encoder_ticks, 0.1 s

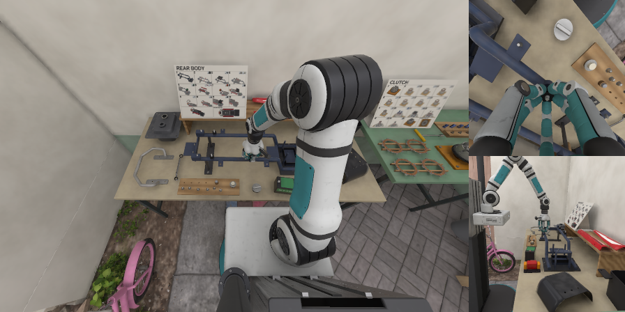R joints -13 22 125 -3 31 -61, 479 93 183, 3 -2 -100, 24 97 -1, 17, tips 0 -15 146, 16 -5 146, 10 14 146, -10 14 146, -15 -5 146. Torso joints 713. Base. Head 0 57. Camera 12 188 906, 54 0 -84, 0 -100 0
1898,2299,3470,2019,2406,1359,17,0,-15,146,16,-5,146,10,14,146,-10,14,146,-15,-5,146,713,0,0,2048,2049,2697

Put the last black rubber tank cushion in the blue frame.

1898,2313,3471,2018,2390,1360,3,0,-6,141,4,0,139,2,3,139,-2,4,139,-2,-3,138,713,0,0,2048,2049,2697
